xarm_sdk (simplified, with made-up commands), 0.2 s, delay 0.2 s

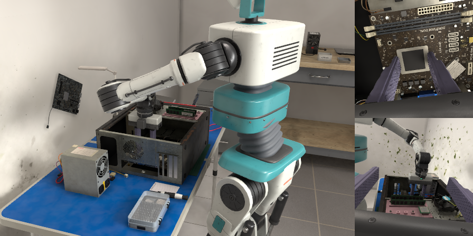R 450 -224 354, -24 97 0, 97 24 0, 128. L 414 173 63, 1 0 -100, -92 -40 -1, 50. Base. Camera -555 1032 739, 63 -68 -38, -73 -68 1
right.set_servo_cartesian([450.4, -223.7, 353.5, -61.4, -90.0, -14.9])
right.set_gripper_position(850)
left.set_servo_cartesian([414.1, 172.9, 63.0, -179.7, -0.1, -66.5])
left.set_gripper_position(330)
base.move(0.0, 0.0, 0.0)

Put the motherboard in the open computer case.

right.set_servo_cartesian([450.3, -224.0, 353.4, -28.0, -89.9, -48.3])
left.set_servo_cartesian([413.6, 173.8, 47.4, -179.9, 0.1, -66.6])
left.set_gripper_position(263)
base.move(-0.1, 0.0, 0.0)
